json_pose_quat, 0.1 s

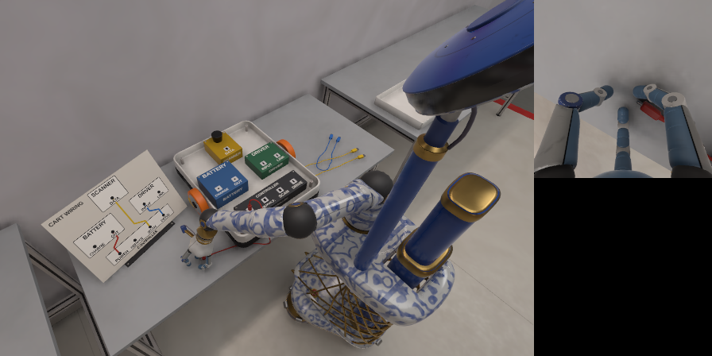R 356 564 760, 8 36 -93, -20 -91 -37, 33, tips 0 -25 147, 21 13 146, -21 13 147. Base. Camera -183 661 1824, 50 -41 -76, -63 -78 1
{"arm": {"position": [0.356, 0.564, 0.760], "rotation": [0.189, -0.976, 0.109, -0.022], "gripper": 0.033, "thumb": [0.000, -0.025, 0.147], "index": [0.021, 0.013, 0.146], "middle": [-0.021, 0.013, 0.147]}, "base": [0.000, 0.000, 0.000]}

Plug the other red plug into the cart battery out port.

{"arm": {"position": [0.356, 0.557, 0.770], "rotation": [0.194, -0.974, 0.113, -0.022], "gripper": 0.038, "index": [0.023, 0.015, 0.147], "middle": [-0.023, 0.015, 0.148]}}
